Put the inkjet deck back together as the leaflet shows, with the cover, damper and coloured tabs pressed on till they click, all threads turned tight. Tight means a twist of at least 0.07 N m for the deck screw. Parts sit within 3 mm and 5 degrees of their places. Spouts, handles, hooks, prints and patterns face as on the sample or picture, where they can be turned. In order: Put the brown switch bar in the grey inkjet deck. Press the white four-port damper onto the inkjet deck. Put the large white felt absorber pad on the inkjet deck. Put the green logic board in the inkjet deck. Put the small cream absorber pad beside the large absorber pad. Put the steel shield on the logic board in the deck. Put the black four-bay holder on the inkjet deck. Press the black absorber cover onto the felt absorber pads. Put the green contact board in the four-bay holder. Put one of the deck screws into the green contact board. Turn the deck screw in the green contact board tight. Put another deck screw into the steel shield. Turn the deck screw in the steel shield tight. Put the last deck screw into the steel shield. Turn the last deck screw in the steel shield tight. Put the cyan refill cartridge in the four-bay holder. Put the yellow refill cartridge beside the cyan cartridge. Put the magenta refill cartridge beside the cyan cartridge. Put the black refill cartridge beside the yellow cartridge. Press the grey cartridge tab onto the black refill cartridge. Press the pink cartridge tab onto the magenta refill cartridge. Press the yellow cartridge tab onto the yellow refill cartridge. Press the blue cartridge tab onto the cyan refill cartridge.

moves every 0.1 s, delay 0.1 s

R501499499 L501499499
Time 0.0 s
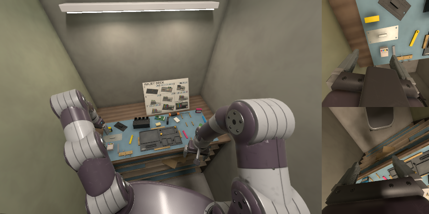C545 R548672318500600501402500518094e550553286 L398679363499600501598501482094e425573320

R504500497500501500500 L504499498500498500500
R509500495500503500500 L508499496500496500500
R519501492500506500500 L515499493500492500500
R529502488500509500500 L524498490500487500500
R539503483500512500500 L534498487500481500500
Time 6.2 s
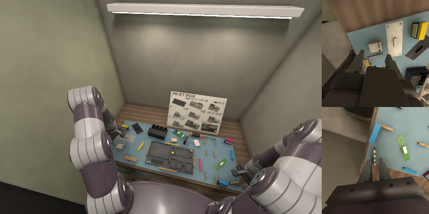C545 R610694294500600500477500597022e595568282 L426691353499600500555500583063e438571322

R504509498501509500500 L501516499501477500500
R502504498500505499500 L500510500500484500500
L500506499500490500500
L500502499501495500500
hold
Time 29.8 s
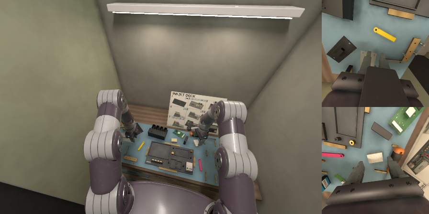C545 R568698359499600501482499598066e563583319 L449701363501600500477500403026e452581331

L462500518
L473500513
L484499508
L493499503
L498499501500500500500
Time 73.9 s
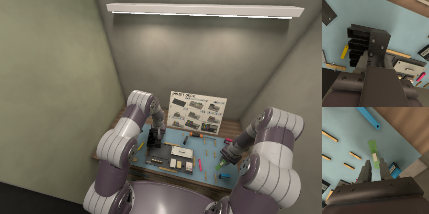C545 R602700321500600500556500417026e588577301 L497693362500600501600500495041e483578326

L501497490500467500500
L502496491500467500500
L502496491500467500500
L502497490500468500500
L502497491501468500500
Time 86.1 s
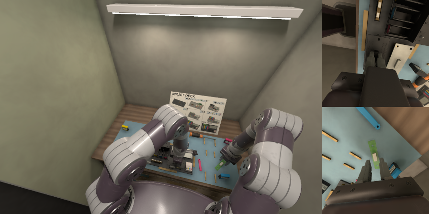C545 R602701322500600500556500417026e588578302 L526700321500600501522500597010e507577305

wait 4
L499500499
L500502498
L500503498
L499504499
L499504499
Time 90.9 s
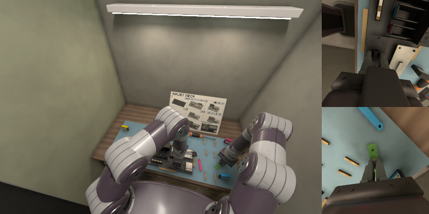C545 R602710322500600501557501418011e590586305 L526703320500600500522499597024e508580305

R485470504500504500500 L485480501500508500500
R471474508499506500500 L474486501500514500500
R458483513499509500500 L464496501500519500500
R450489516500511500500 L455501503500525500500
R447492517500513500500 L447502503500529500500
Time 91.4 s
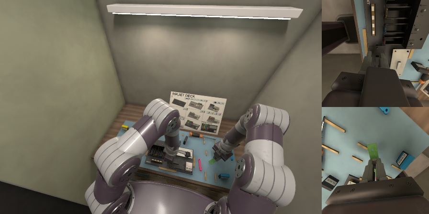C545 R588698327501600500547500412011e580576305 L513696322501600501545499589024e500572306

R446493516500513501500 L445501503500531500500
R445492516501512501500e479498506 L444501503500532501500e462500510
R445491516501512501500 L443502502500532501500
R445492516500513500500 L444502502500532500500
R446492517500513501500 L445501504500532500500
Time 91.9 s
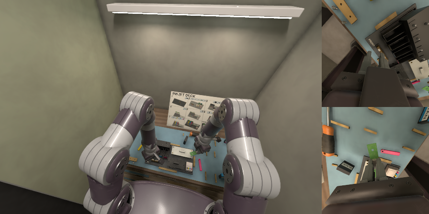C545 R559693336501600501525501403011e559572309 L484697323501600501587499549024e482571314

R446493517500513501500 L445501505500532500500
R446492516500513501500 L446501504500530501500
R446492516500512501500 L450501504501529501500e458502499
R446492517500512501500 L457500504501525502500e465501500
R447493516500513501500 L467500503500519502500
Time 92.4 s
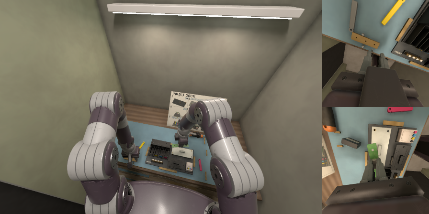C545 R531689345501600501502500400011e541573309 L456699325502600501600498495024e458572317

R448493517500513501500 L478499503500513501500
R450494515500512501500 L487498502500508501500
R457498513501510501500 L494498501e498500492
R467503510501508501500e489509503 L498499500e507506465
R481509505
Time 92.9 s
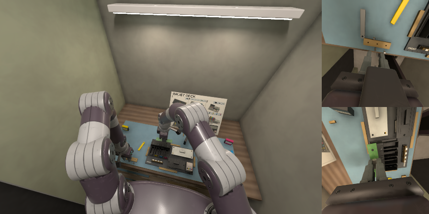C545 R505687353501600501481501402011e526578309 L447699325500600500597500478024e449573318

R492512501500502501500
R498508501
R500505500
R500502500
hold
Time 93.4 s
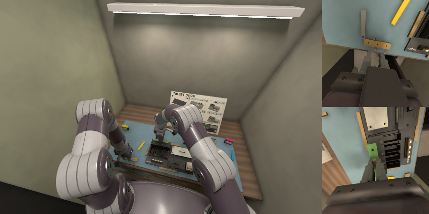C545 R501691355500600500478500403011e522582311 L447698326500600500598500478024e451573309

hold
hold
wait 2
R502499499 L502499499
R503499499 L503499499
hold
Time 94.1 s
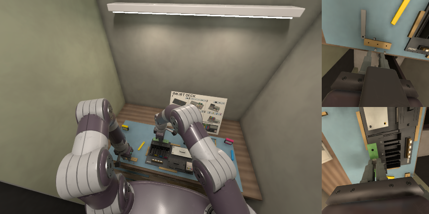C545 R501691355500600500478500403011e522582311 L447698326500600500598500478024e451573309

hold
hold
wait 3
R501500498
R501501497
R500502497
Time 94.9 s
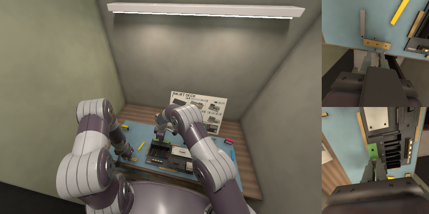C545 R502691355500600501478500403011e523582312 L448698326500600500598500478024e451573309

R500503497
R501504498
R501504498
R501504499
R501504499
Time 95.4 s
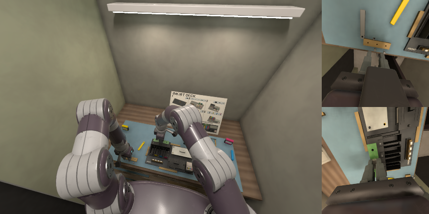C545 R502693354500600500478500403011e522584312 L448698326500600500598500478024e451573309

R501503499
R501503499
hold
hold
R500500498
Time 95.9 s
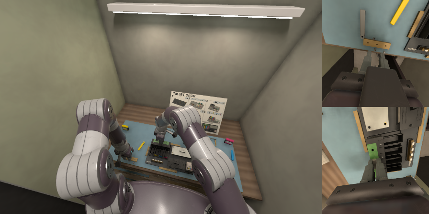C545 R502695354500600501478500403011e522585313 L448698326500600500598500478024e451573309

hold
R501500499
R501500499500499500505 L501502499
L501506499
L500513499501500501500
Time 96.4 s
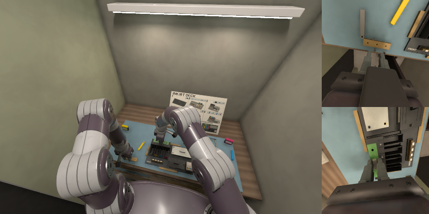C545 R501695354499600501478500402016e522585313 L448699326500600500598500478024e451574310

Re500501501 L500520499e499519506
Re500500501 L500520499e499520503
L500514499
L500507498
L501502498
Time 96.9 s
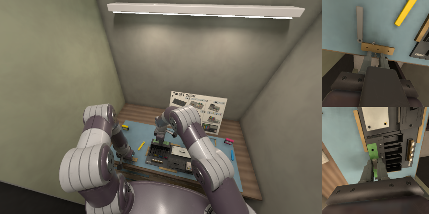C545 R501695354499600501478500402016e522585313 L447708326500600501598500478024e450582313

hold
hold
L501499499500500500482
hold
hold
hold
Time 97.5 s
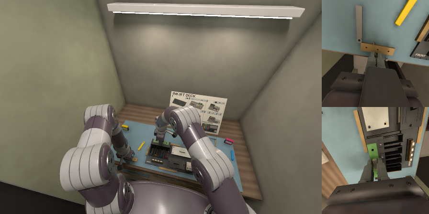C545 R501695354499600501478500402016e522585313 L447709326500600501598500478008e450583313

L500499499
hold
hold
hold
R501494499 L501493499
R503487498500500500514 L502486500
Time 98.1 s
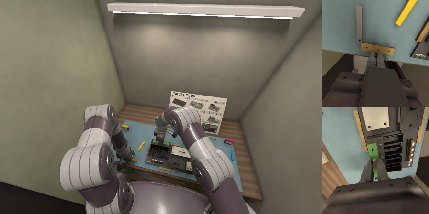C545 R502695354499600500478500402016e522585313 L447709326500600501598500478008e450583313

R509482495 L507476501
R516481490 L515470504
R528487484500498500500 L528474510
R539496479500497500500 L541481516
R546501476500497500500 L549486519500500500500
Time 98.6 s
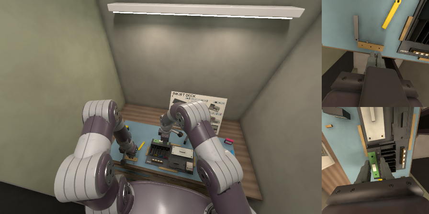C545 R511688349499600501480501402030e527576310 L456696330499600501598501478008e456573309

R548502474 L552488519
R548502473500498499500 L552489519
R548502472500497499500 L551489519
R548502472500497499500 L552489519
R547502473500497499500 L552490519
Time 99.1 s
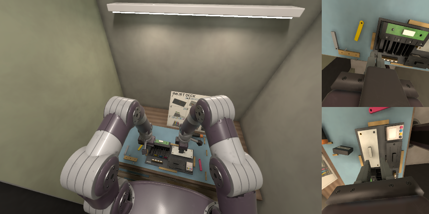C545 R536689336499600501485501401030e540569307 L482690340499600501598501478008e472571309

R548502474499497499500 L552490520
R549502474499497500500 L549491519
R548502474500497500500 L542495516
R548502473500497499500 L533501512
R547502473500497499500 L520508507
